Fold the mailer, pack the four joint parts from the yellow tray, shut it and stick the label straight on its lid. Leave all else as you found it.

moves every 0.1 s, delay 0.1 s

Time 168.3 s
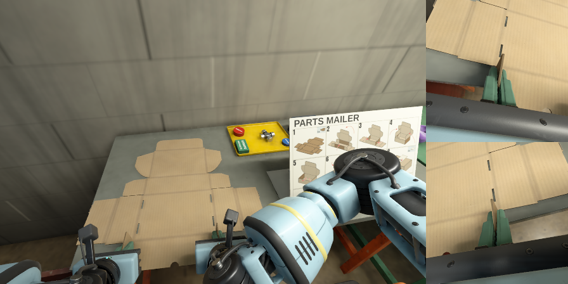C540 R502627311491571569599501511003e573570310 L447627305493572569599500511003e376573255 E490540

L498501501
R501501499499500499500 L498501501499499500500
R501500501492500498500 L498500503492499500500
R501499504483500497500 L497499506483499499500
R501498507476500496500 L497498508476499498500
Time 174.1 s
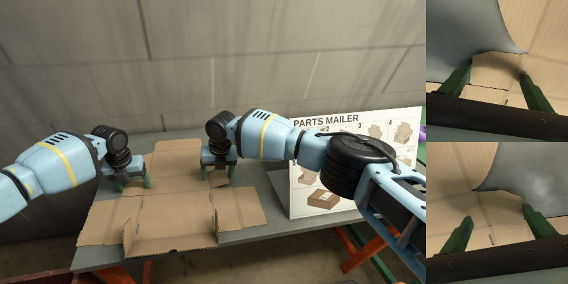C540 R503629362494600499599506511082e564562312 L434635355506600501599494511081e405565283 E490540

R487484498
R486486498500500501480
R482490497
R479494497499499503488
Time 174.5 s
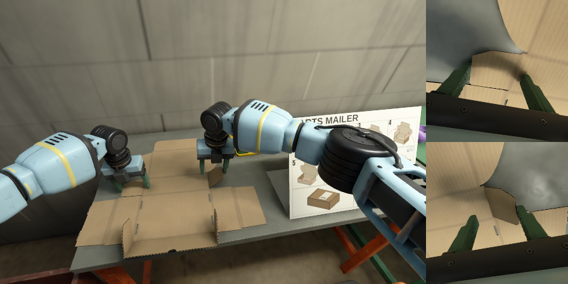C540 R499622362495600500599505510065e562559313 L433635355506600501599494511082e405565283 E490540

R477497496499499506500
R475503496499499508488
R476509497498500510500
R479516497498500511489e499511498
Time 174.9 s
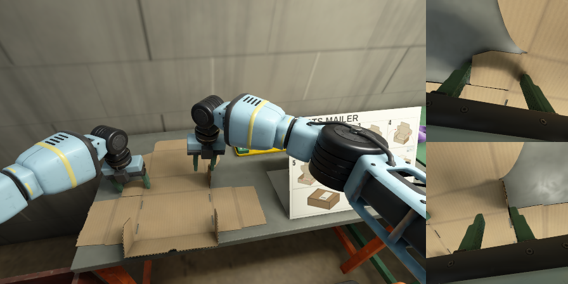C540 R491617361489599500599511511042e558557314 L433635355506600501599494511081e405565284 E490540

R484522498498500513500
R489525499498500514500
R492525500498500514497
R490519499499500513500
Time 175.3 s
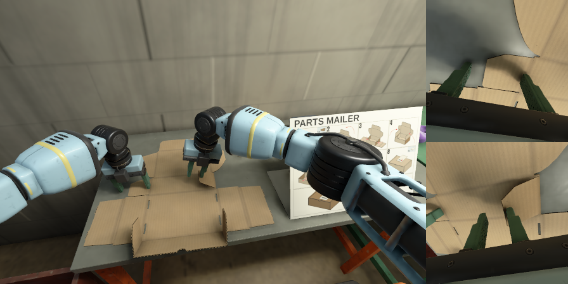C540 R484625359471596497595529510029e558563312 L434635354506600501599494511081e405565283 E490540

R492518499499500509500
R495516499500500506500
R498510500500500503500 L506502500
L509502501
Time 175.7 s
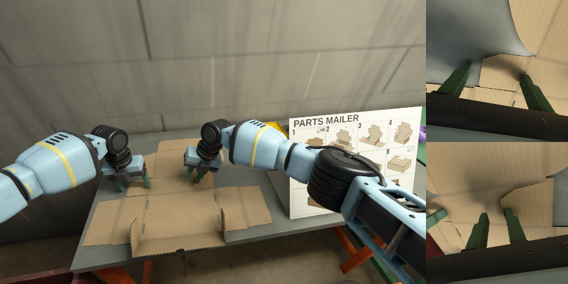C540 R481631359460591496591540510028e560570310 L434635355506600501599494511081e405565283 E490540

L508502501
L505501501
L503497501e498495501
L502492501
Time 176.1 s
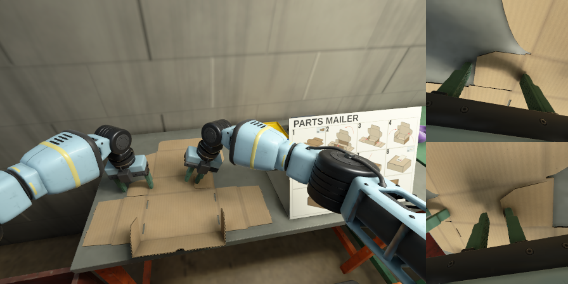C540 R481631359460591496591540510028e560570310 L437635355506600501599494511081e406565284 E490540

L501487501
L502485501
L504485501
L506485502500500500492
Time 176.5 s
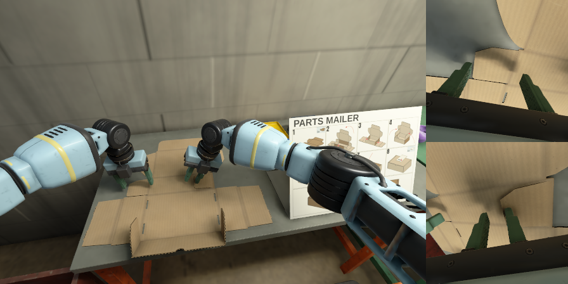C540 R481631359460591496591540510028e560570310 L438629355507600501599493511080e405562284 E490540

L508485502
L510486502500500500482
L512489502
L514491502500500500490
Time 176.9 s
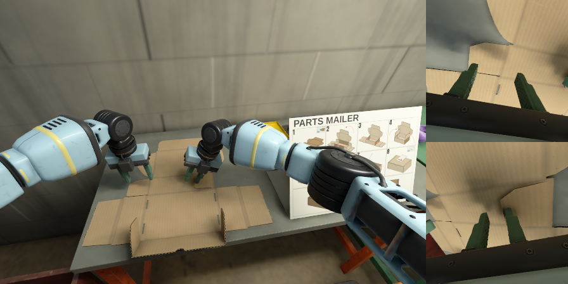C540 R481631359460591496591540510028e560570310 L441623355507600501599493511062e406559285 E490540

L516494503500500497500
L518496503500500494490
L519500503500500492500
L518504503501500491490
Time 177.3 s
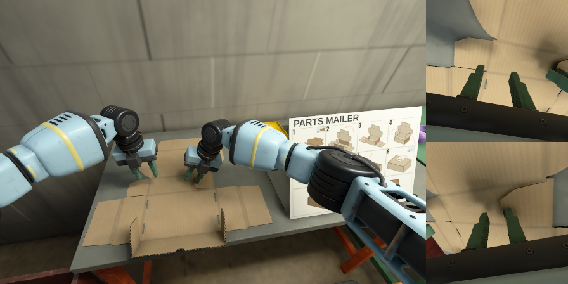C540 R481631359460591496591540510028e560570310 L449620356513599501599487511042e408558286 E490540

L516510503502500489500
L514515502502500487496
L511518502501500487500
L509519502501500488500e500514496
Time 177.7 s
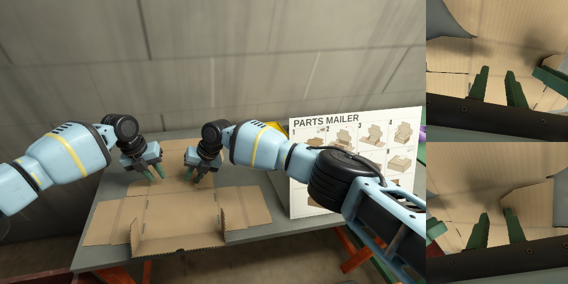C540 R481631359460591496591540510028e560570310 L455625357529596503595471511028e409563285 E490540

L508519502501500491500
L504517501501500494500
L503510501
L500504501
